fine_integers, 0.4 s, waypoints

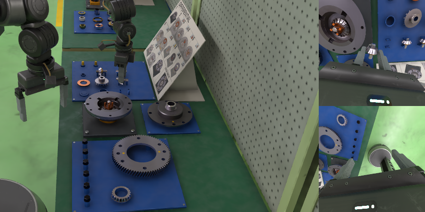R 420 -360 312, 0 0 -100, -73 -69 0, 110. L 583 171 128, 0 0 -100, 9 100 0, 35. Base. Camera 707 -1318 987, 2 83 -55, 100 3 9
42020,-36013,31173,-28864,12398,-28,11000,58347,17113,12825,-1475,-31367,-64,3495,0,0,0

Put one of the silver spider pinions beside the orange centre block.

42001,-36018,31152,-28860,12398,-31,11000,57468,6882,12668,-7415,-30502,-58,3059,14,0,0
